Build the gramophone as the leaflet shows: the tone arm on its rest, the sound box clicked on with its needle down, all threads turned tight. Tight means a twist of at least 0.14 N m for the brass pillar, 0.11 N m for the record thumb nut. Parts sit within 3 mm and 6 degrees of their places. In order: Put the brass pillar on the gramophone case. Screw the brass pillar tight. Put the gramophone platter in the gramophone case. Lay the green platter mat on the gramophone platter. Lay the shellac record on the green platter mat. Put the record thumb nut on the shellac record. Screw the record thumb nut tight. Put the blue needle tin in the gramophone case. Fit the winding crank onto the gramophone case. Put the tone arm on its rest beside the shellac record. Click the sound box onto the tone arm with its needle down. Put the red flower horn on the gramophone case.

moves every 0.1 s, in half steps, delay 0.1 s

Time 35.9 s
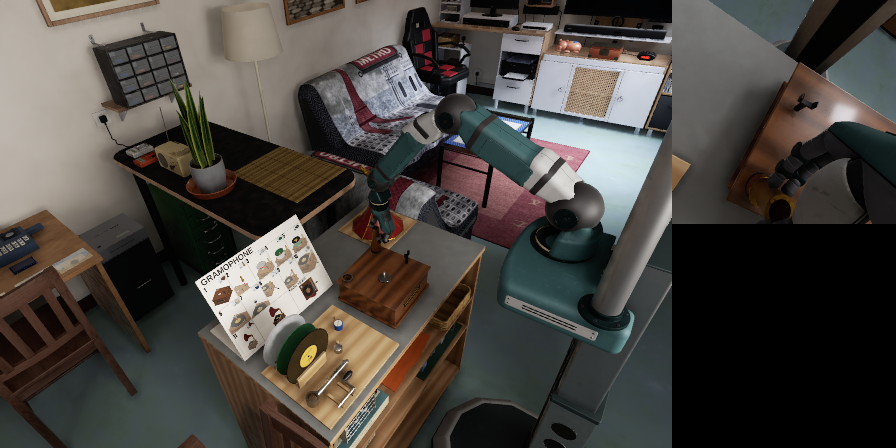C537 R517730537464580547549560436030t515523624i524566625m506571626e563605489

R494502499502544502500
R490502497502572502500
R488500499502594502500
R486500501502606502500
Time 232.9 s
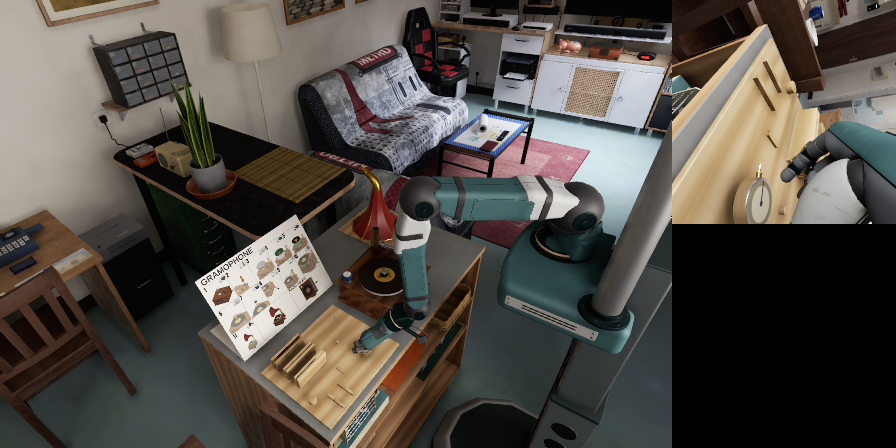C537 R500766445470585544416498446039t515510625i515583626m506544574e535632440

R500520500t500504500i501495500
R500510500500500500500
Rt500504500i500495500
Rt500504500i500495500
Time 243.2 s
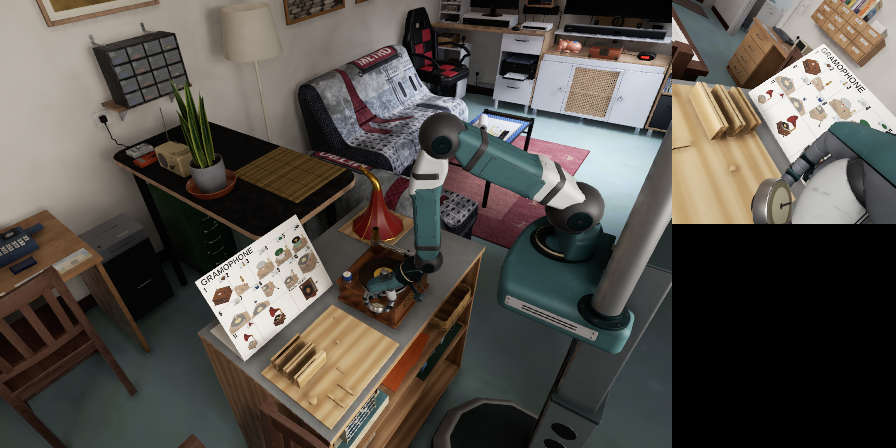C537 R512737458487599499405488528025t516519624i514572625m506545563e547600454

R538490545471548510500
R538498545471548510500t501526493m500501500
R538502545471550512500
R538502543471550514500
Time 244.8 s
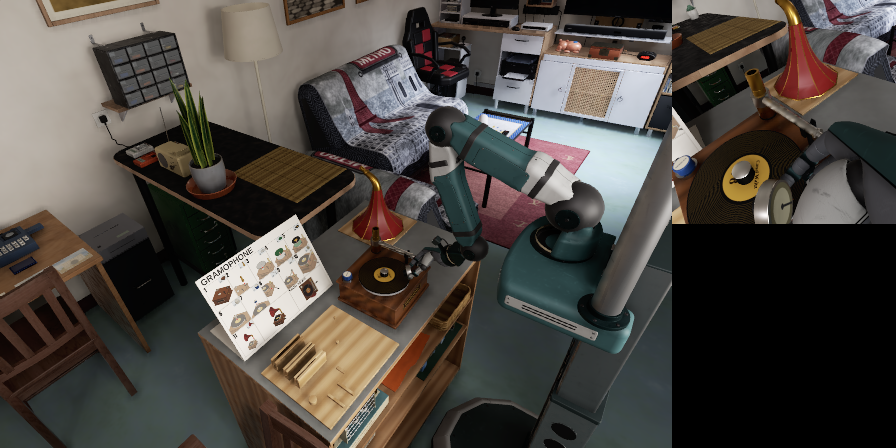C537 R541734489422561487509533594025t513519624i514573625m506545563e557612487

R539514535476546524500
R539516535476546526500
R537516535476546526500
R537516535476544526500
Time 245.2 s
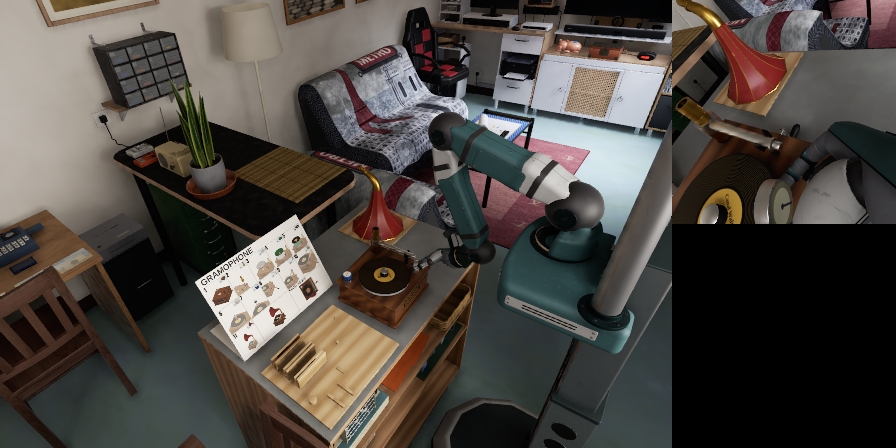C537 R548736497411545505531552580025t513519624i514573625m506545563e561619495

R535514533478542526500
R533514529482538524500
R522512524485528517500
R510512519491518513500
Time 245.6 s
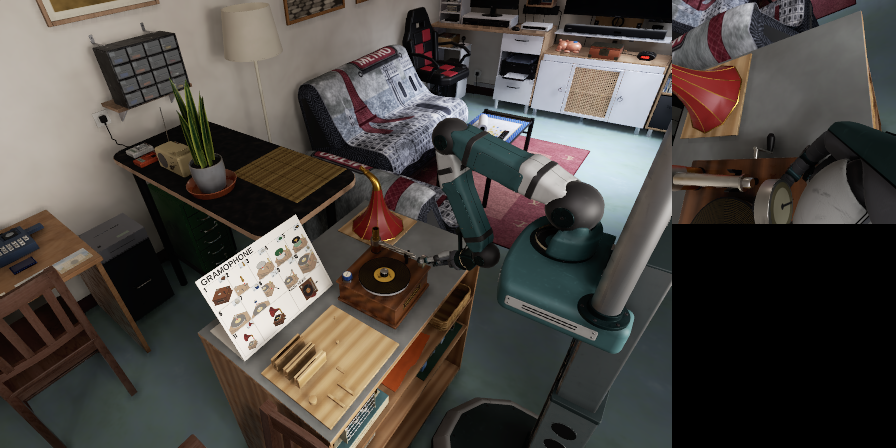C537 R555739504409530527540570559025t513519624i514573625m506545563e565626501

R496514518
R487516517498502502500
R489510511
hold
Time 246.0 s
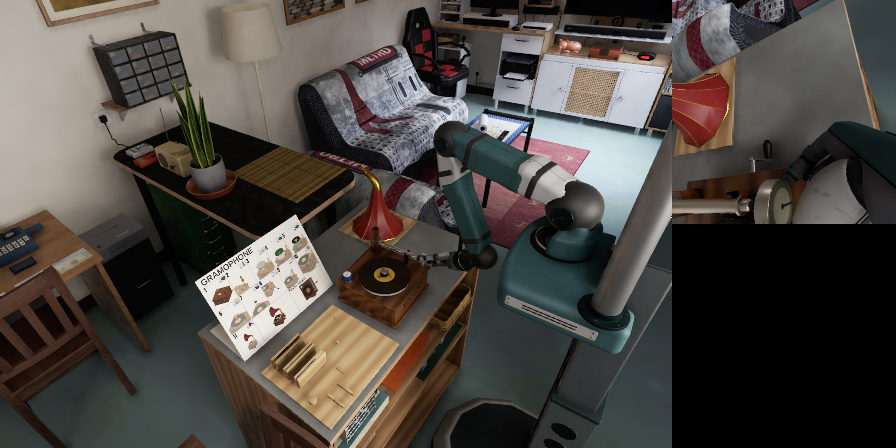C537 R555741508409526533540575552025t513519624i514573625m506545563e566628502

hold
hold
R496498502498500500500
R493498507t503526493
R491498509498502502500
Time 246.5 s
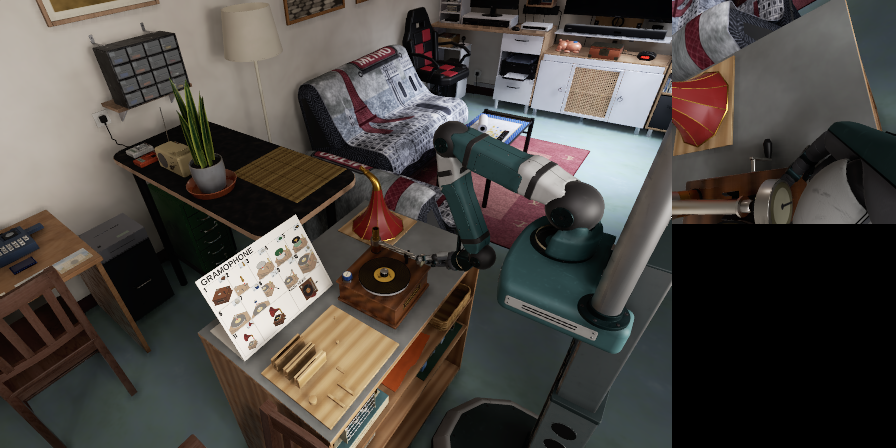C537 R554742509409526533541575552025t513519624i514573625m506545563e566628502

R491498509
R491498507
R493498507
hold
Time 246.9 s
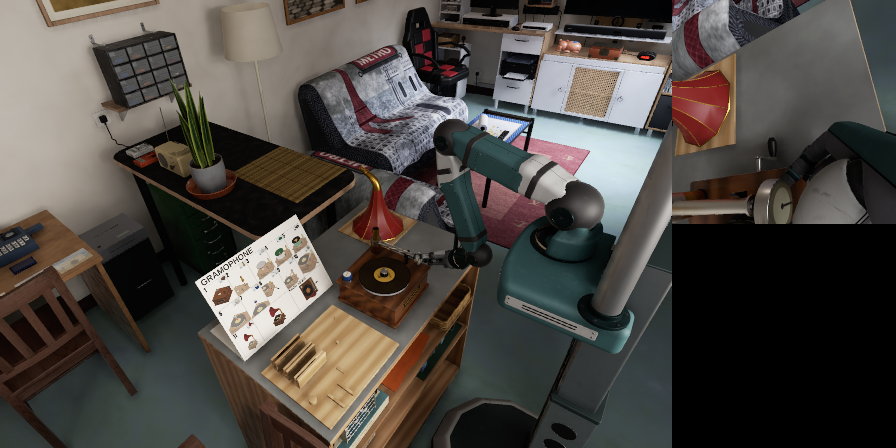C537 R552741511409525534540576551025t514519624i514573625m506545563e566626501

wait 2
R500500500
R498500502
R496500504
R496498504500498498500
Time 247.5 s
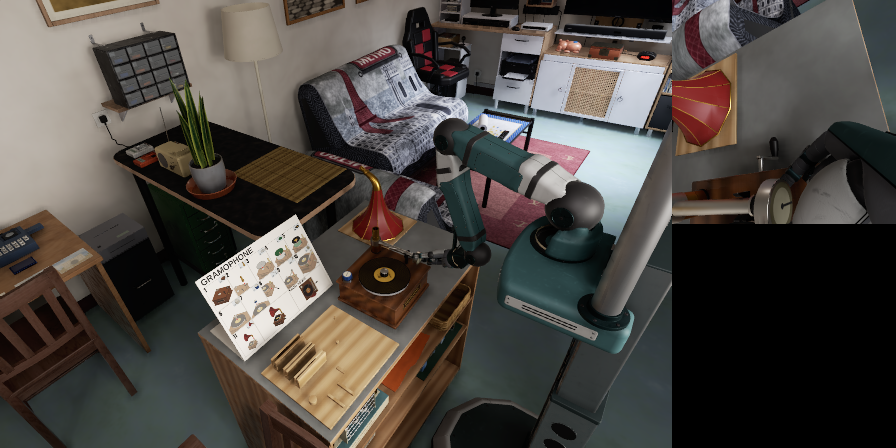C537 R551741511409525534540576551025t514519624i514573625m506545563e566626501

R495498506
R495498506
R495498506
R495500506
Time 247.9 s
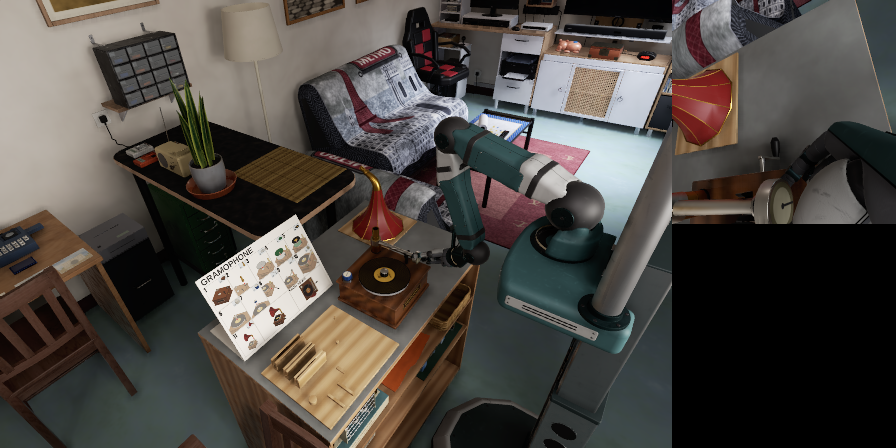C537 R551741512409527533541576551025t513519624i514573625m506545563e566625501

R495500506
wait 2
R497500506
R498500504
R500500502
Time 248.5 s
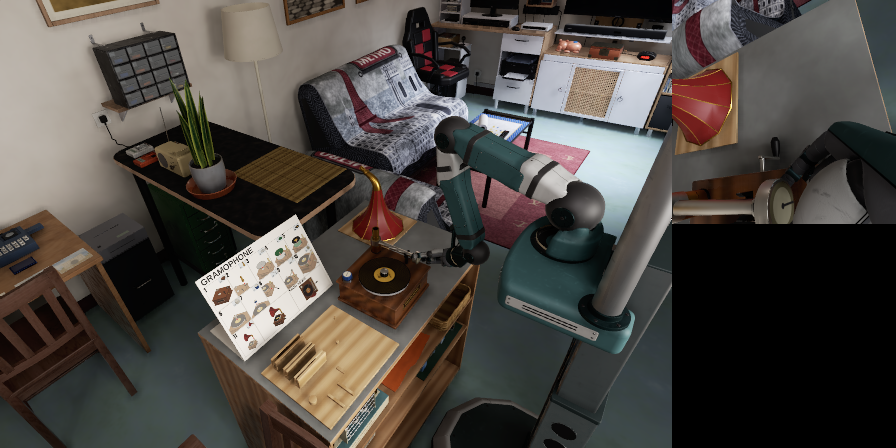C537 R551741512409527533541576551025t513519624i514573625m506545563e566624501

R504500500
R506500500
R506500498
hold
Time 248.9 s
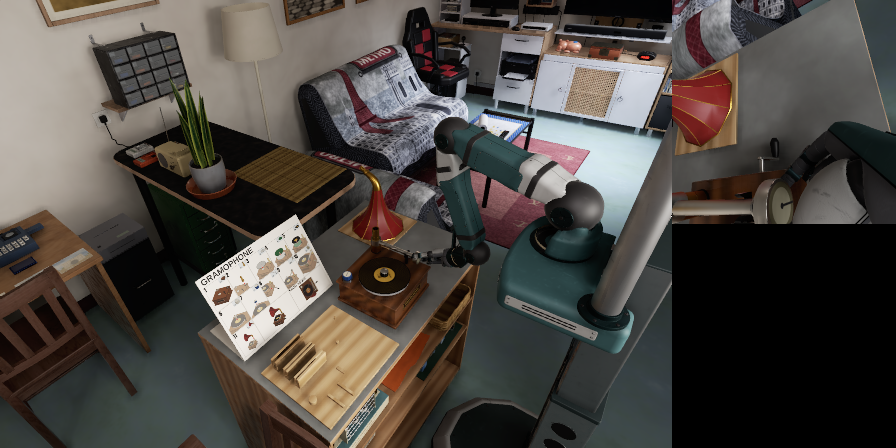C537 R551741512409526533541576551025t513519624i514573625m506545563e566625501

R502498500500500500500
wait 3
R502500498t503520496i504480495
Rt501507499i501493499
Rt500499500i500501500
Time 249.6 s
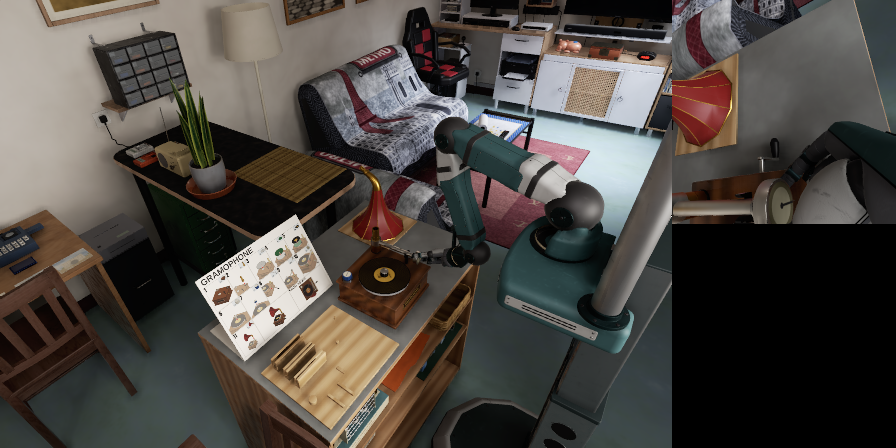C537 R551741512409526533541576551025t514519624i515573625m506545563e566625501

Rt499497500i499503500
Rt499495500i499504500
Rt500492500i500508500m500499505
Rt501495500m500498507
Ri501504500m500498507
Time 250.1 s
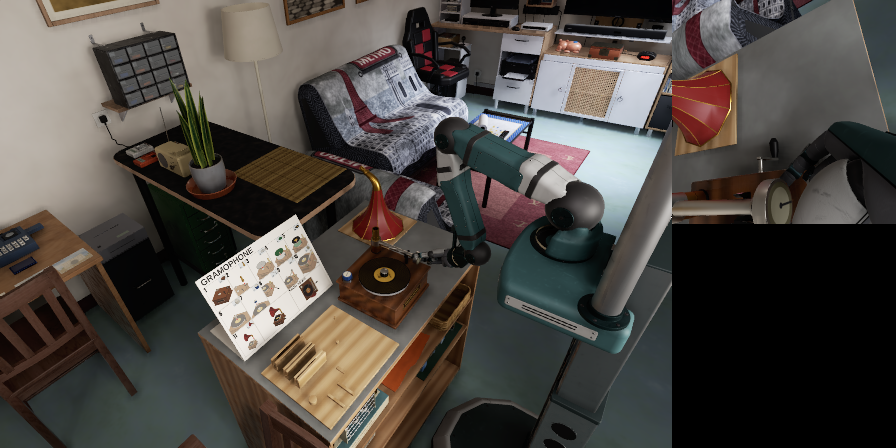C537 R552741511409526533541576551034t513513624i514579625m506545564e566625501

Rt501500500m500500506
Rm500500504
R502500500m500500503
R513500491
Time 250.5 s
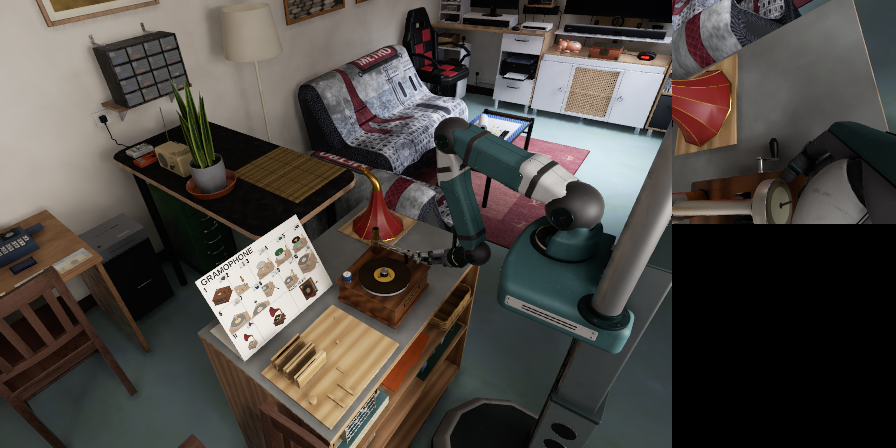C537 R552741511409526533541576551037t515511624i515583625m506544572e566625501

R527498482502502500500
R531494481501498494500
R529488490505494486500t500498500i500502500
R525478506508486473500
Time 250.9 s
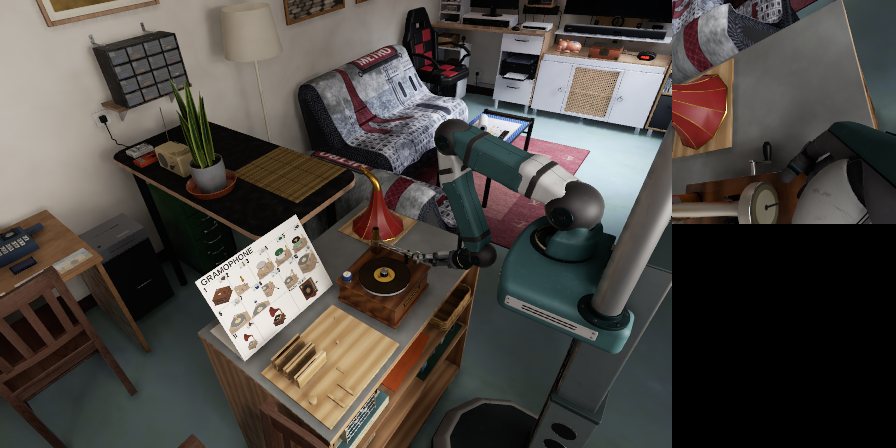C537 R556741509410528533542574552037t515511624i515583625m506543574e567626502

R522468520509478463500t500496500i500504500
R520458528510468455500
R521454532510462451500t500496500i500504500
R519458535508462453500
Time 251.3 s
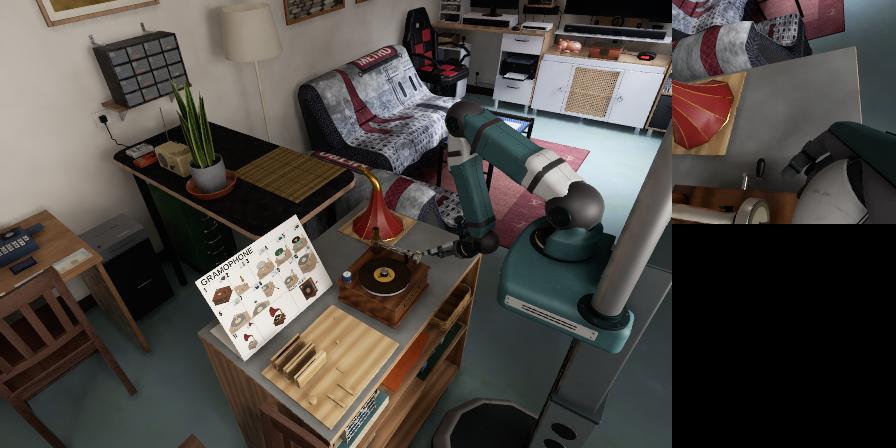C537 R561735511415548522550559563042t515508624i515586626m506543574e575612503

R516464529505466461500t500497500
R510474519502476474500
R505484512501484484500
R503494508
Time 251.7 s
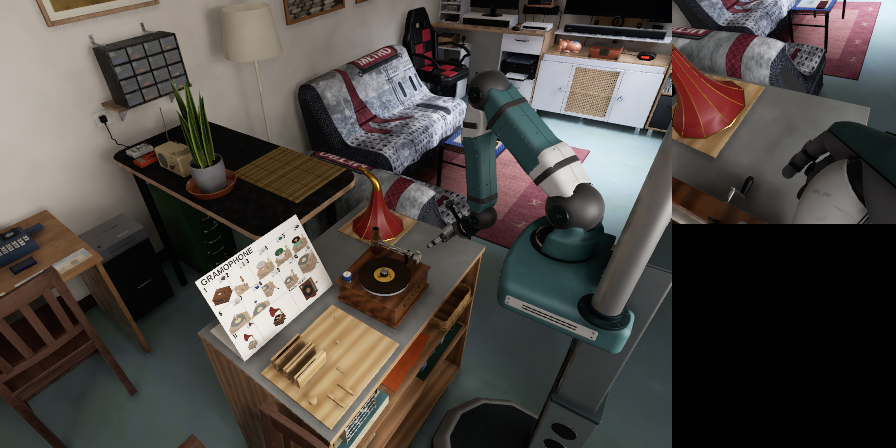C537 R565729516428569506548543577047t515505624i515589626m506543574e585594499

R500498504500498498500
hold
hold
hold
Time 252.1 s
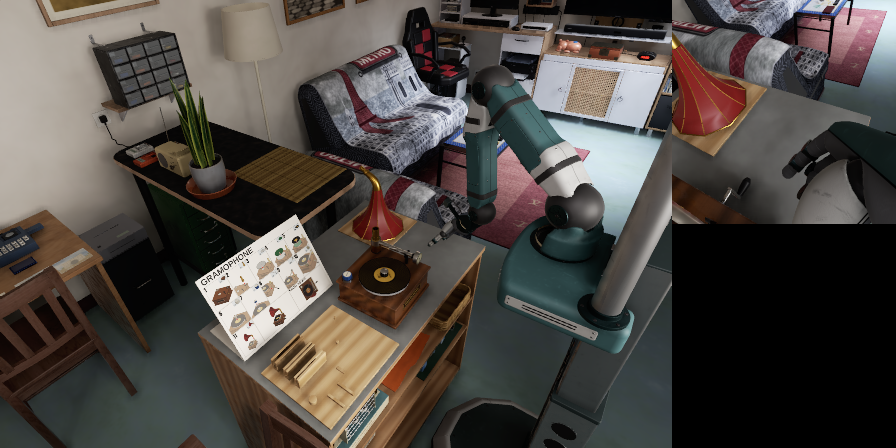C537 R565728517430572504546541578047t515504624i515589626m506543574e586593498

Rt500498500i501503500m500500504
Rt500493501i504509501m499502521
Rt500488500i506511500m498522542
Rt500487499i506510499m500555545
Rt500491498i505508498m501554528
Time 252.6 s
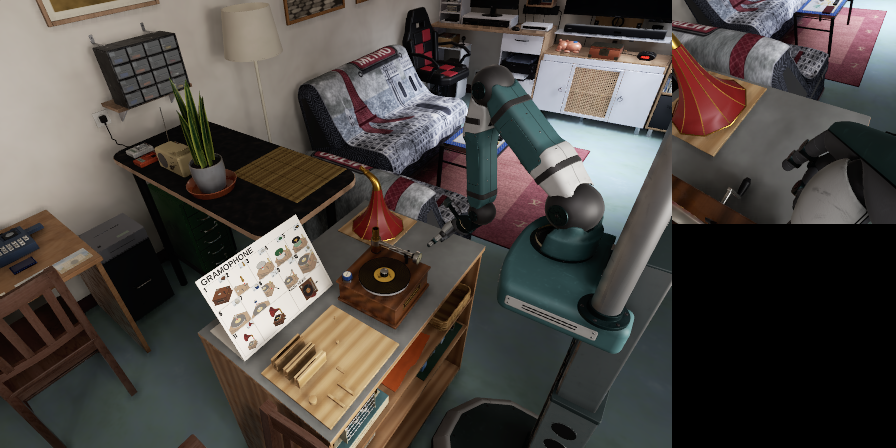C537 R565728517430571504547541578066t515495625i519599626m505553608e586593498

Rm502537509
Ri502503499m501518499
hold
Rm500505499
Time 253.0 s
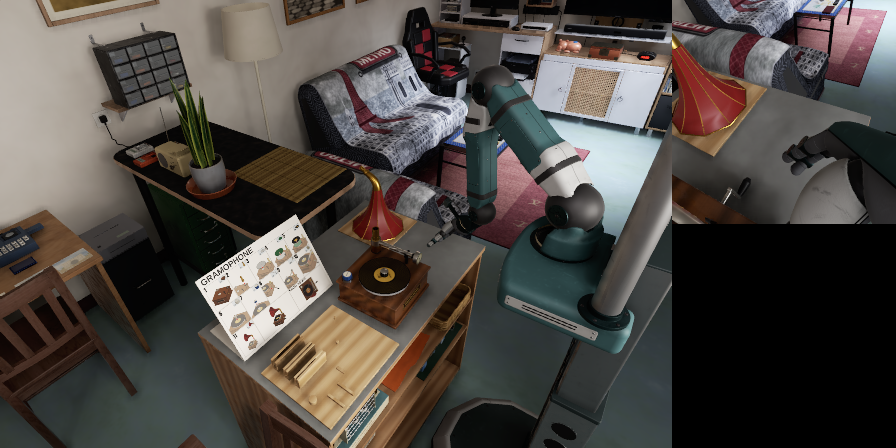C537 R565728517430571504547541578096t515488623i523606624m506603625e586593498

Rm500502500
R497500508504494498500
R492502519509488493500i500499500m500499500
R483504538519476488500m500499500
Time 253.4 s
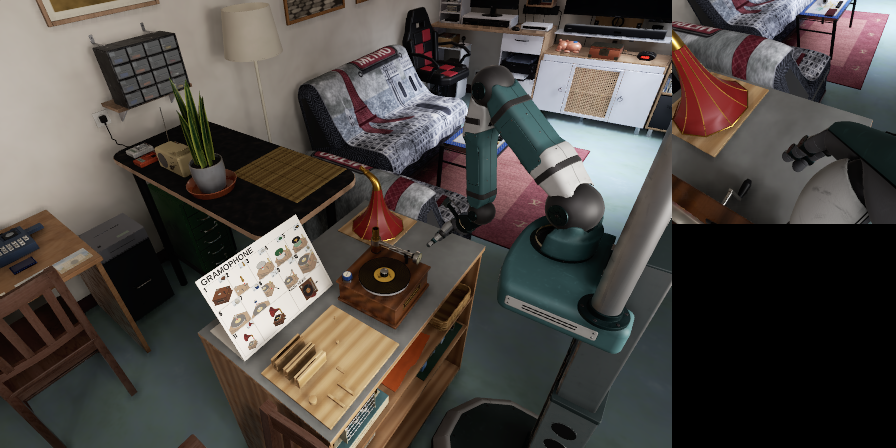C537 R564728518431572503545539580096t515488623i524606624m506606625e586593498

R472504554529464482500t500501500m500499500
R464504569538452475500
R456506576546448470500t500501501i500499501m500499501
R454506580550446468500
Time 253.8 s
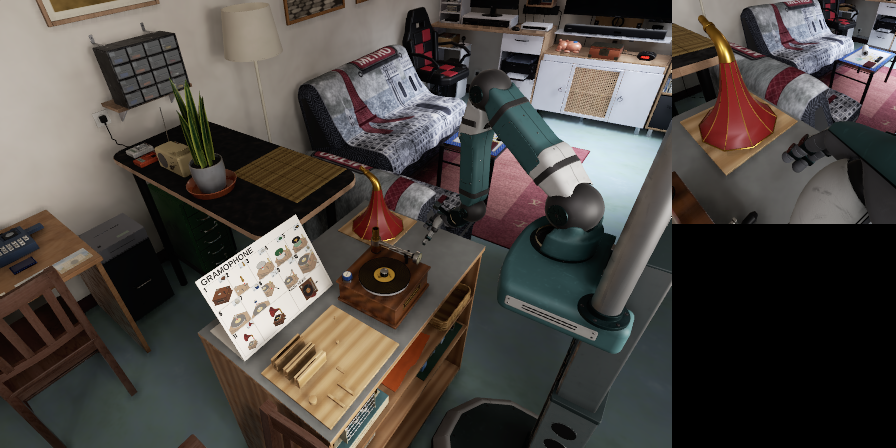C537 R559729530442581502523514596096t515489623i524605624m506605625e585596500

R454506580551448464500t500501501m500498500
R454506580551450462500
R452508578553452462500t500502501i500499501m500498500
R454510576555454459500
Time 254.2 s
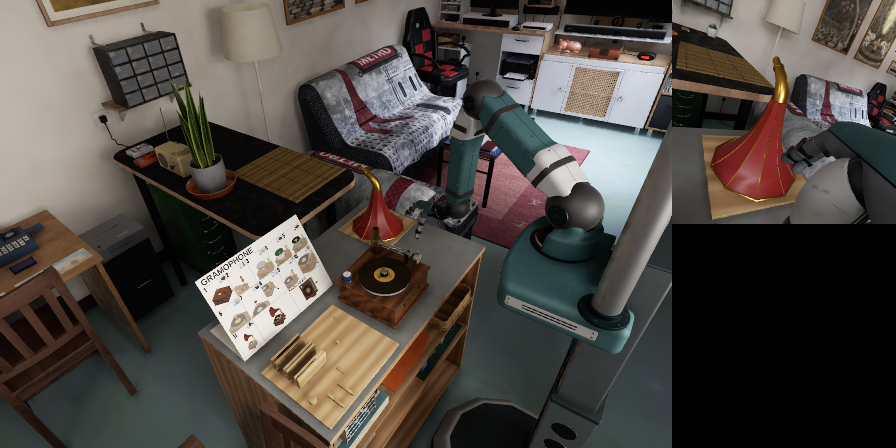C537 R550731548462591516485477596096t515490624i524604625m506603625e583602503

R454510576557458457500
R454510576557460457500i500499500m500499500
R454512574559464455500t500501500m500500499
R454514572559466455500m500499499
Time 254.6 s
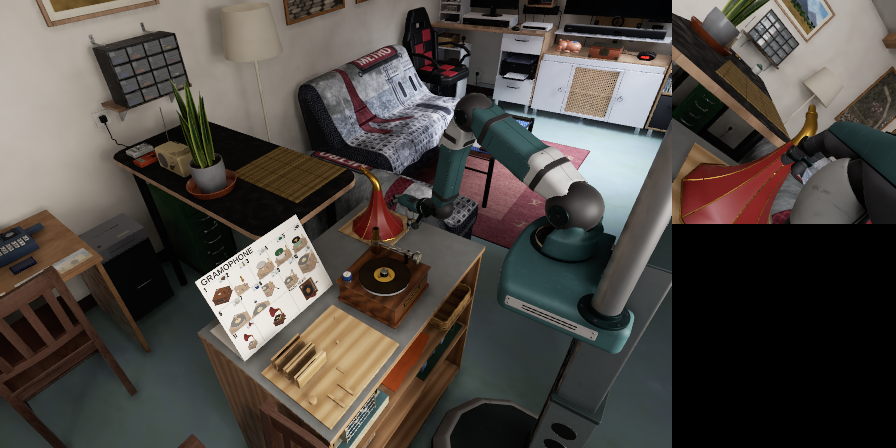C537 R541733565482588544447454571096t515491624i524602625m506602626e579612506

R456516572560470455500i500499500
R461518565562474453500t500501500m500499500
R466522553562478453500t500502500m500498500
R473528538564480453500t500501500i500499500m500498501
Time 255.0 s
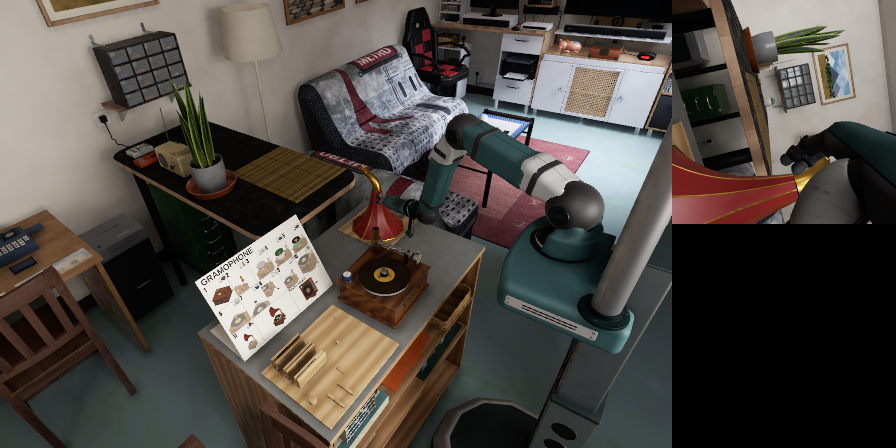C537 R533736581497565576419454537093t515493624i523601625m506601625e575626509

R478532528564484451500t500501500
R482534524564488451500i500499500
R486534521564492453500t500501500
R488532519560496455500i500499500m500499500
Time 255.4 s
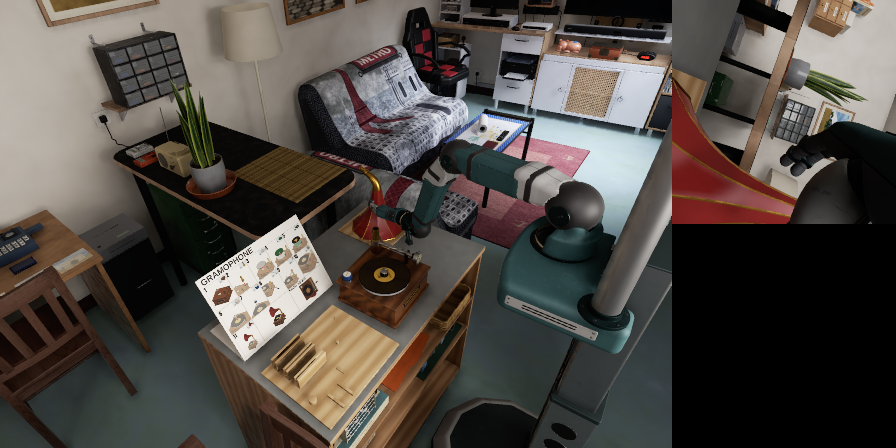C537 R529740588504525597404476511090t515494624i523599625m506600626e573645509

R489530515553500462500
R491522511538500473500
R494514504523502482500
R496506502511500491500
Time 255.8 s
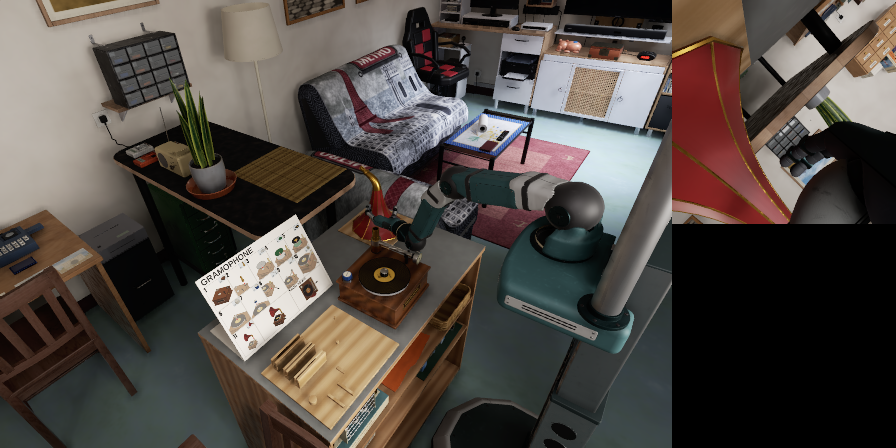C537 R527744592506491599400498506089t515495624i523598625m506599626e574665506

hold
hold
hold
R498500504500500500500
R497498510
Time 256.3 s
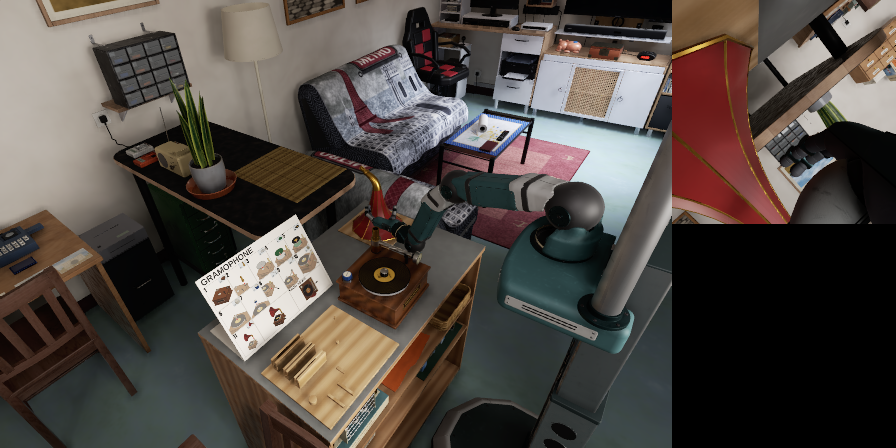C537 R527745592506487599400500506089t515495624i523598625m506599626e574668505

R496498518
R494496527500502500500
R491496533
R489494539498502500500
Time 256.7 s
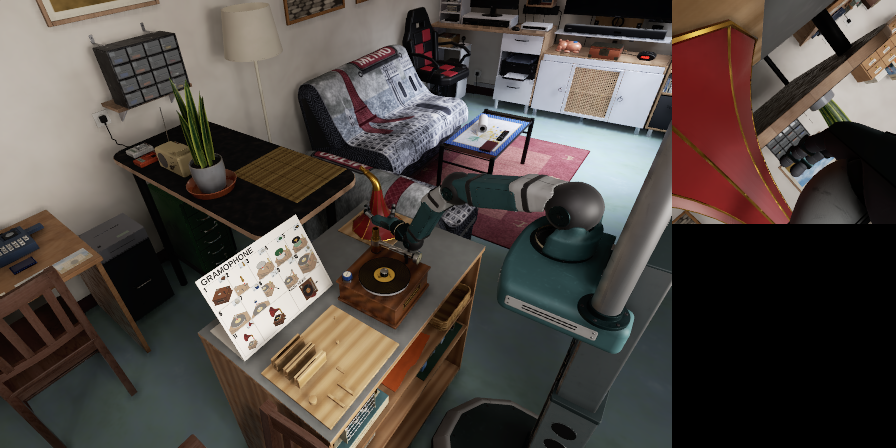C537 R526744595507487599400500507089t515495624i523598625m506599626e575670505

R489494537
R491494531
R492496521
R495498512500500500500
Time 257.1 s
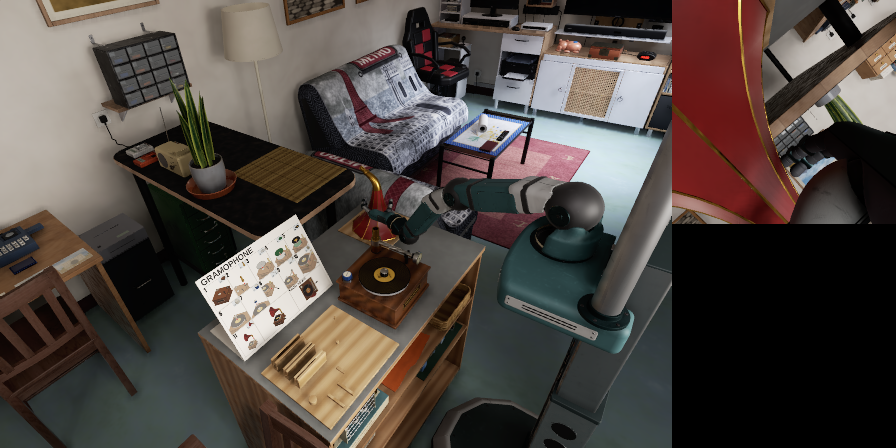C537 R524743603508488599400500508089t515495624i523598625m506599626e577674504

hold
hold
hold
Rt500506500i500495500m500496500
hold
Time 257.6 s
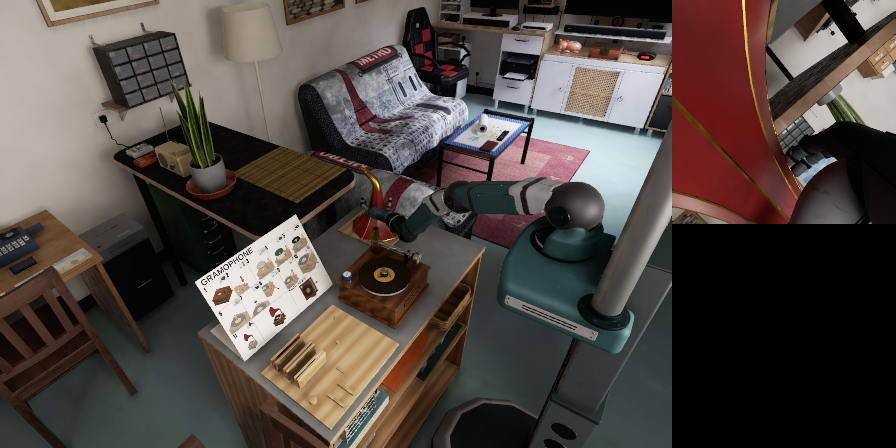C537 R524743605508488599400500508088t515495624i523598625m506599626e578676503

Rt500505500i500495500m500496500
Rt500505500i501495500m500495500
Rt500505500i501495500
Rt500505500i500495500m500495500
Rt500505500i500495500m500495500
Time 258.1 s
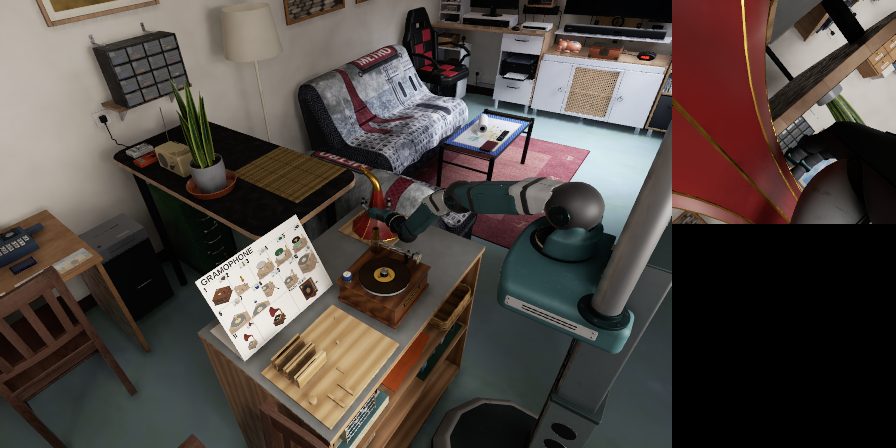C537 R524743605508488599400500508072t515504624i524590625m506592626e578676503

Rt500505500i500495500m500495500
Rt500505500i500495500m500495500
Rt500504500i500495500m500495500
Rt500504500i500495500m500495500
